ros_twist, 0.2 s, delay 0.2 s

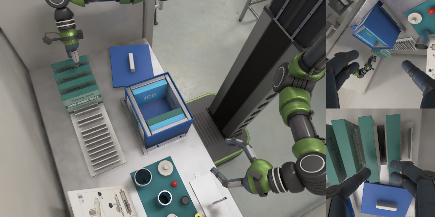R 674 -260 1012, 7 2 -100, -2 -100 -2, 33, tips 0 -26 145, 12 24 146, -12 24 146. L 391 321 1124, 27 -78 -56, 77 52 -36, 74, tips 0 46 146, 12 -45 147, -12 -45 147. Base. Camera 692 403 1823, -26 -37 -89, -90 43 9

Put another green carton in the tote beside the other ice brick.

right_twist: {linear: {x: 0.002, y: -0.009, z: -0.001}, angular: {x: 0.00, y: 0.00, z: 0.00}}
right_gripper: {position: 0.033}
right_thumb: {thumb_x: 0.000, thumb_y: 0.000, thumb_z: 0.000}
right_index: {index_x: 0.000, index_y: 0.000, index_z: 0.000}
right_middle: {middle_x: 0.000, middle_y: 0.000, middle_z: 0.000}
left_twist: {linear: {x: 0.001, y: -0.002, z: 0.000}, angular: {x: 0.00, y: 0.00, z: 0.00}}
left_gripper: {position: 0.075}
left_thumb: {thumb_x: 0.000, thumb_y: 0.000, thumb_z: 0.000}
left_index: {index_x: 0.000, index_y: 0.000, index_z: 0.000}
left_middle: {middle_x: 0.000, middle_y: 0.000, middle_z: 0.000}
cmd_vel: {linear: {x: 0.000, y: 0.000}, angular: {z: 0.00}}
